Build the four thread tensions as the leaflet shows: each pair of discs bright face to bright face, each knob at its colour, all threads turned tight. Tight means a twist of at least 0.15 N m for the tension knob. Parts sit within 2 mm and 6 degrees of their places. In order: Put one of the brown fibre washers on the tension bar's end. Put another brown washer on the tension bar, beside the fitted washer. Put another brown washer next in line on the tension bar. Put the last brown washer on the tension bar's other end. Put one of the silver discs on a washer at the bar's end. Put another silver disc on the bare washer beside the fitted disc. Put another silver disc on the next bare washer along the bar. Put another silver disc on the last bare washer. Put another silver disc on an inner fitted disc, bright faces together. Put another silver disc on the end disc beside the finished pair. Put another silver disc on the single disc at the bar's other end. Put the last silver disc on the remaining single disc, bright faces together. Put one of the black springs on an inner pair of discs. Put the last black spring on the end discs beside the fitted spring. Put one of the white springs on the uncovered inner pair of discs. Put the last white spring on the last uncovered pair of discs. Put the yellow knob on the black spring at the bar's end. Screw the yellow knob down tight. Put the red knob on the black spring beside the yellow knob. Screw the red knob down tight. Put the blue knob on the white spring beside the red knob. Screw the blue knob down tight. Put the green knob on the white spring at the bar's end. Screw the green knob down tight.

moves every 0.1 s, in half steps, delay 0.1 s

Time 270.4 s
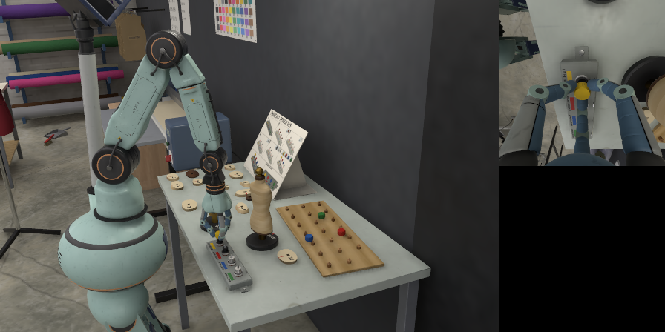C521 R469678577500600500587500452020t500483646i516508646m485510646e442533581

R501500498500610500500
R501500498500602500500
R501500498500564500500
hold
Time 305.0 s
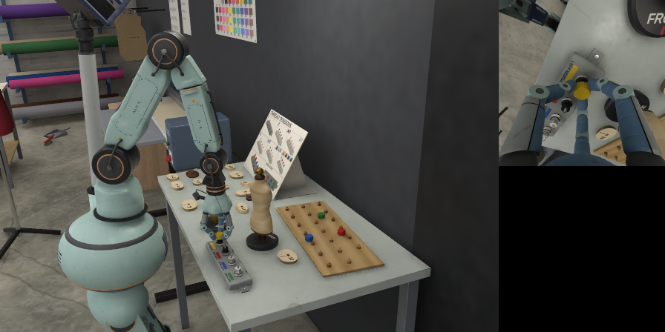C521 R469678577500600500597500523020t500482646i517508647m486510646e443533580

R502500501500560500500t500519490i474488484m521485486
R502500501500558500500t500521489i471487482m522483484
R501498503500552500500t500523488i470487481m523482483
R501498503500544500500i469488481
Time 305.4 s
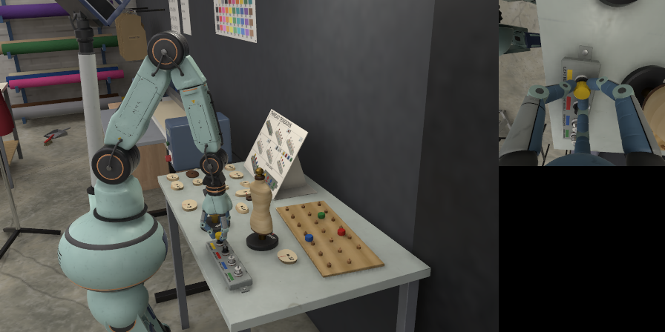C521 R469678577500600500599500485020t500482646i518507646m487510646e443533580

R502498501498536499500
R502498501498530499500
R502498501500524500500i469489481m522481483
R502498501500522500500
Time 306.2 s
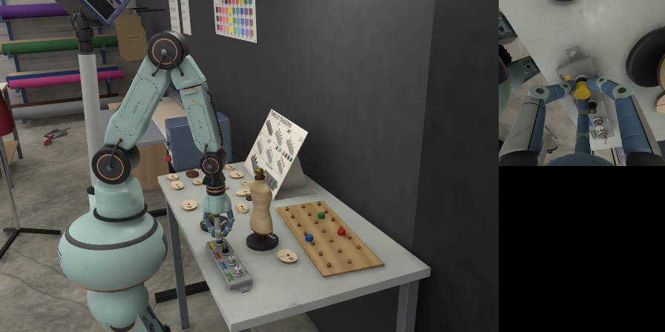C521 R469678577499600500586501450020t500482646i518507647m487511646e443533580

R502498501501516498500t501522488i468491481m520478483
R502498501500532500500
R502498501498540499500
R502498501498542499500t501522488i467492481m520477483
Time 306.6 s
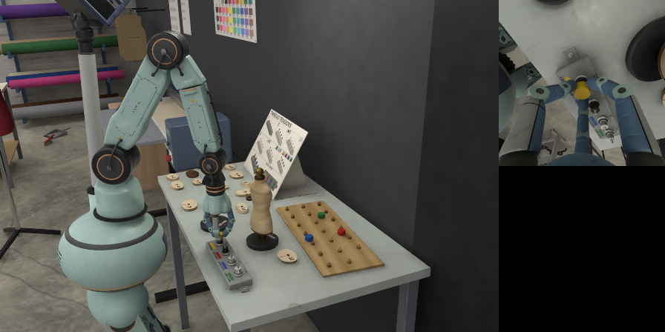C521 R468678577500600500575500434020t500482646i518507646m487511646e443533580

R502498501500536500500
R502498501500532500500
R502498501500526500500t501522488i467493480m519476482
R502498501500522500500
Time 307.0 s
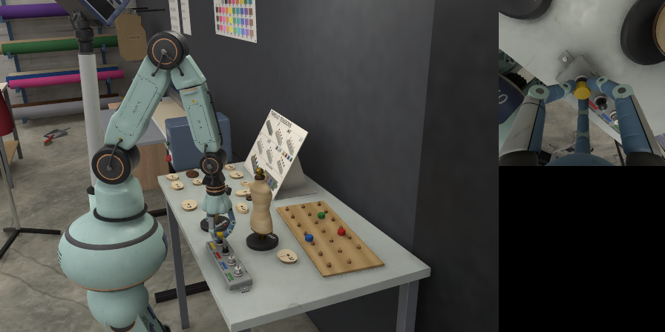C521 R468678577500600500560500420020t500482646i518507647m487511646e443533580

R503498499500520500500
R503498499500516500500t501522488i466494480m519475482
Rt501522488m518474482
Rt501522488i466495480
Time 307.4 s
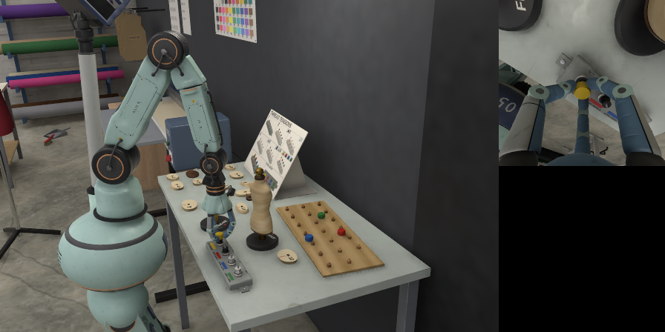C521 R468678577499600500550501414020t500482646i518507646m487511646e443533580

R502498501498504499500t501522488i465495480
Rt501522488m518473482
Rt502522488i465496480
R503498499t501517491i472493485m517480486
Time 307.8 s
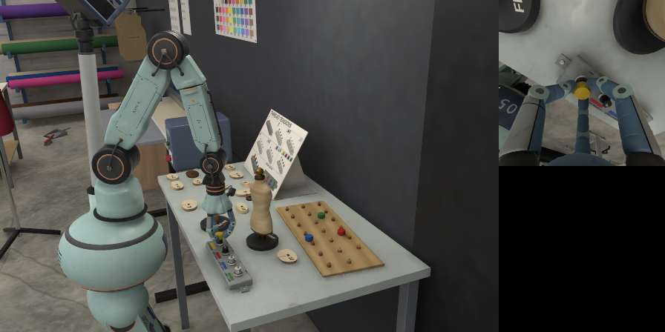C521 R468678577500600500550500413020t500482646i517507646m487511646e443533581

Rt500506498i490498497m505493497
Rt500499500i501501500m499501500
Rt500497500i502502500m497501500
Rt500496500i503504500m495502500
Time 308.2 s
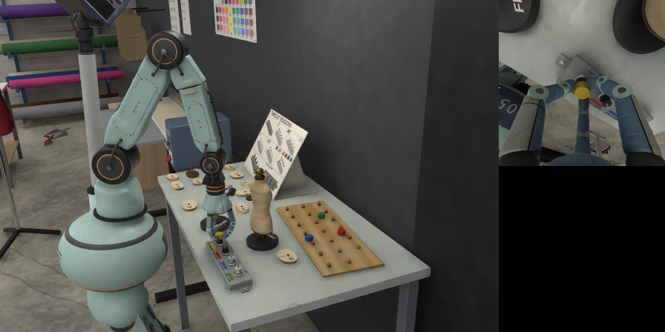C521 R469678577500600500549500413024t500480647i519506647m486513647e443533581

Rt500492499i507507499m490503499
Ri505506500m491502500
Ri503504500m494501500
R500498500t500499500
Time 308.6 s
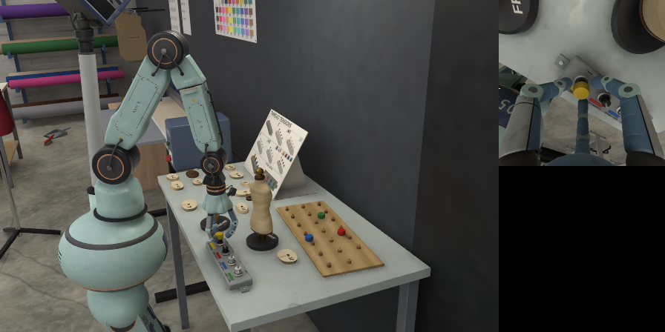C521 R469678577500600500549500413039t500472646i524513646m477515646e443533581

R500486500m500499500
R500470500
R498460495500498500500
R500458484
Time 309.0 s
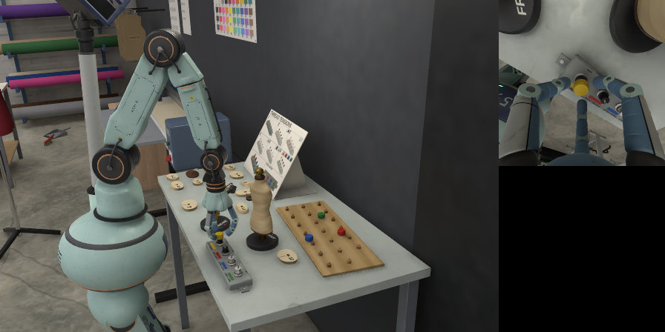C521 R469672577500600500549500413040t500472646i525514647m476514646e437530581

R503460467502494501500
R508462449502488501500
R517468434500482500500
R523476426500478500500
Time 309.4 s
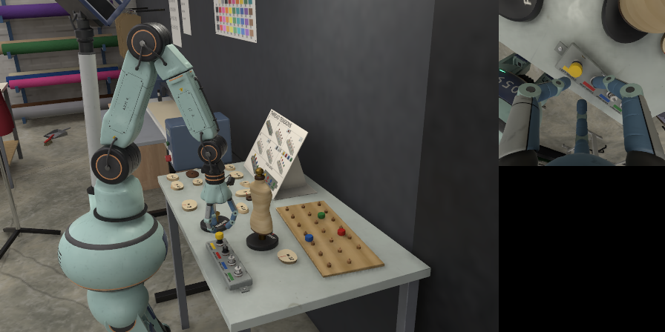C521 R471664567500600501556501417040t500472646i525514647m476514646e429527577

R536480424499472502500
R545486429497468501500
R554494436498464499500
R566496441498458499500
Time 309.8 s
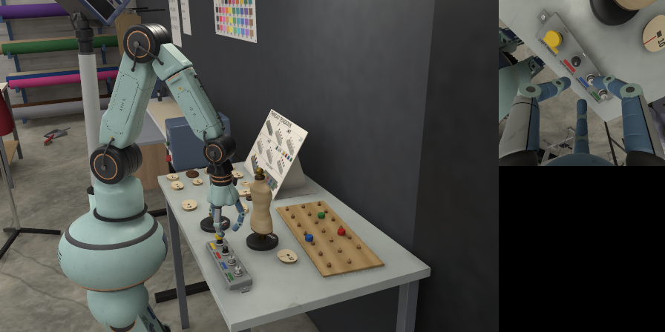C521 R479661553500600501572500430040t500472646i525514647m476514646e433529571

R575500448498452499500
R585502459500446500500
R590504471500444500500
R593504481498442499500
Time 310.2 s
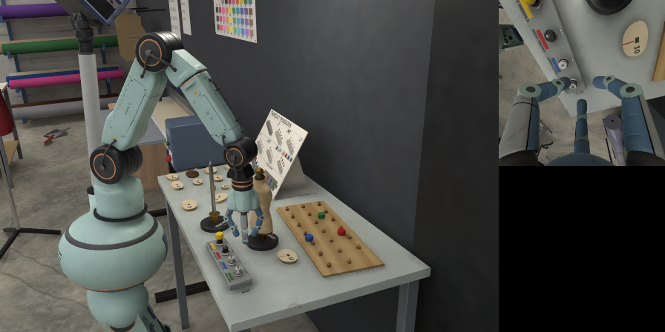C521 R496661543499600501592501462040t500472646i525514647m476514646e445536565

R594504496498440499500
R595502508498440499500
R595500519501440498500
R594500533501440498500
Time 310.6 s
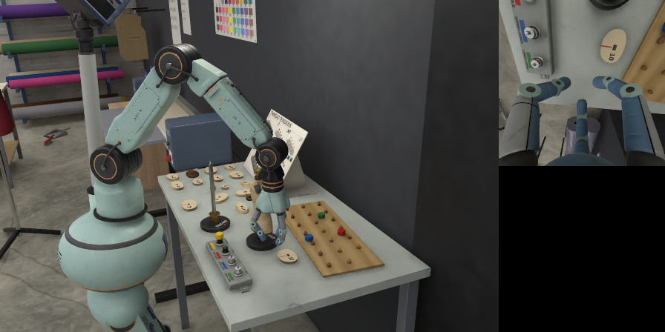C521 R516661543499600500600501506040t500472646i525514647m476514646e456544565

R592500548501444498500
R591500558501448498500
R590502572499452497500
R592506582499456497500
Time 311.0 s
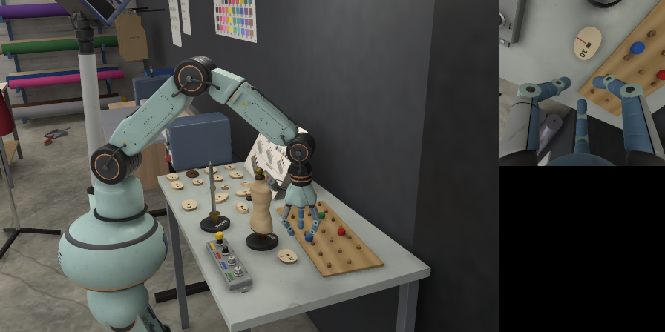C521 R536661554499600500589501546040t500472646i525514647m476514646e467554570

R588510589500462500500
R586516592500468500500
R579524588501476498500
R571528582501480498500
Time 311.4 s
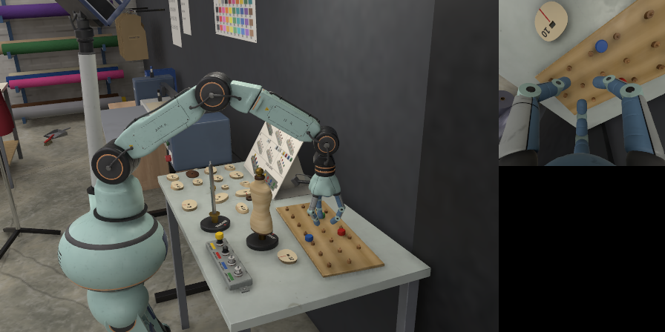C521 R557664576499600499572501570040t500472646i525514647m476514646e478570579

R559532570501486498500
R548534557501490498500
R535534543501494498500
R524532527501496498500
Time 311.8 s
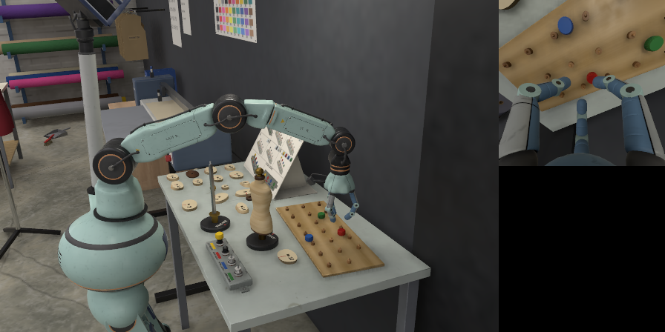C521 R567670589499600499565501576040t500472646i525514647m476514646e485587586

R513526514
R504520505
R502512501
hold
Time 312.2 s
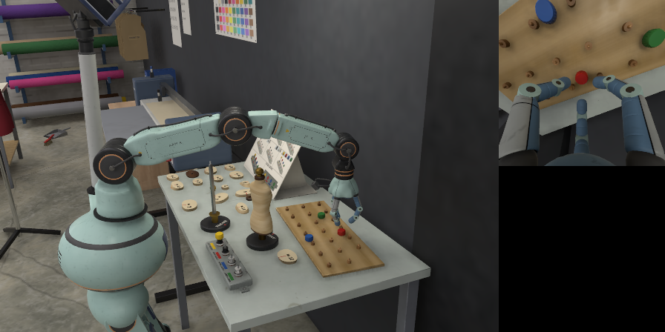C521 R569676591499600500565501576040t500472646i525514647m476514646e486592587

R500502500
hold
hold
hold
R500512500500498500500
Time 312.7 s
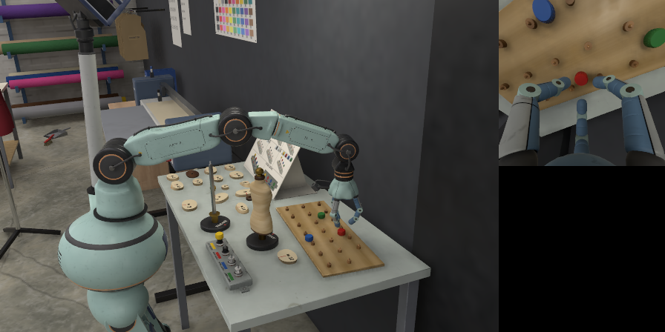C521 R569676592500600500565500576040t500472646i525514647m476514646e486592587

R500524500500496500500
R500532500500496500500
R500532500
R500528500
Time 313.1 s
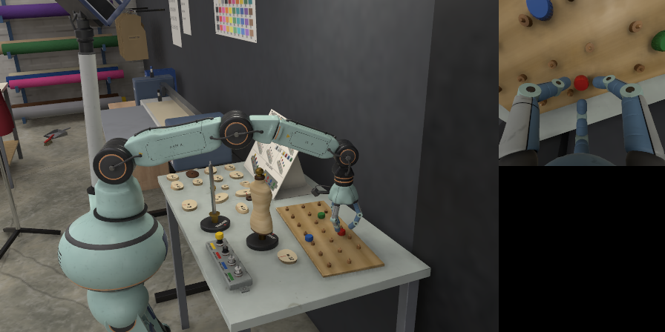C521 R569682592499600500563500578040t500472646i525514647m476514646e487596587

R500522500
R500514500
R500506500
hold
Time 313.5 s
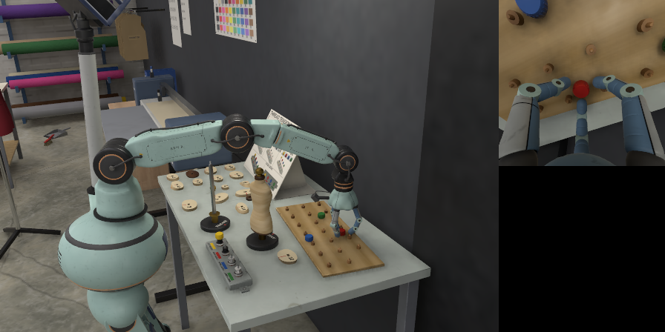C521 R569685592500600500563500578040t500472646i525514647m476514646e487598587

R500502500
hold
hold
Rt500504500i495498500m503498500
hold
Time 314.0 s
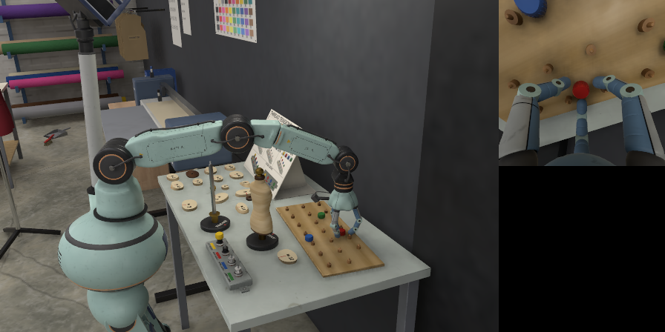C521 R569686592500600500563500578040t500472646i524514647m476514646e487598587

Rt500504500i495498500m503498500
Rt500504500i495497500m503498500
Rt500504500i496497500m503498500
Rt500504500i495497500m503498500
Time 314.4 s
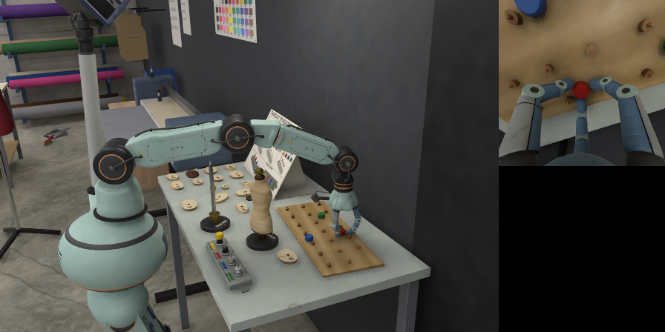C521 R569686592500600500563500578028t500478646i518511647m480511646e487598587

Rt500504501i495497500m504498501
Rt500502500i499500499
Rt500503498i495497497m504498498
Rt500509495i487493493m511494493
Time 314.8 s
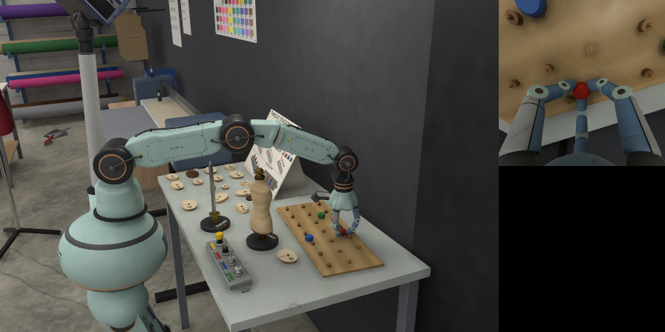C521 R569686592500600500563500578024t500480647i516510647m482510648e487598587

Rt500511495i484491492m514492492
Ri485491492
hold
Ri486492493
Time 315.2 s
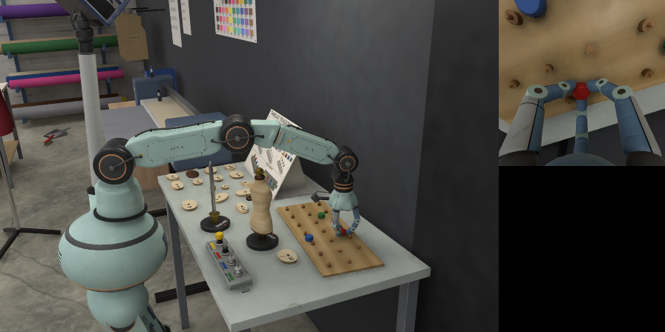C521 R569686592500600500563500578021t500481646i515508646m483510646e487598587

hold
hold
R500490500
R500480500
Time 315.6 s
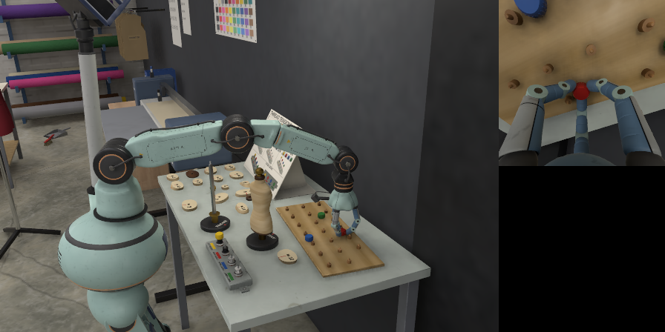C521 R569684592500600500563500578021t500481646i515508646m483510646e487598587

R498470499
R494466494500498500500
R480460486500496500500
R462456474500494500500
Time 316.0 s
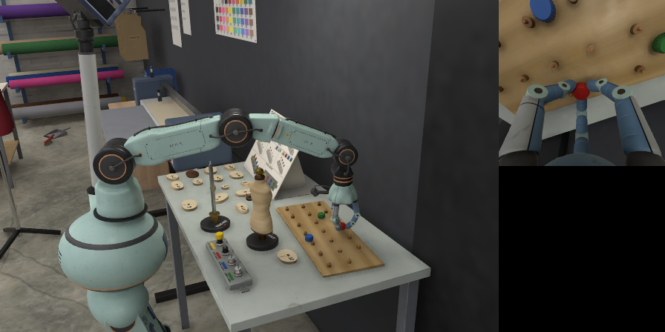C521 R568678590500600500562500579021t500481646i515508646m483510646e485589586

R444454457500488500500
R431454443500482500500t500511495i485491492m513492493
R426458433500474500500t500513494i483490490m515491491
R421466425499464502500t500514493i481489489m517490490
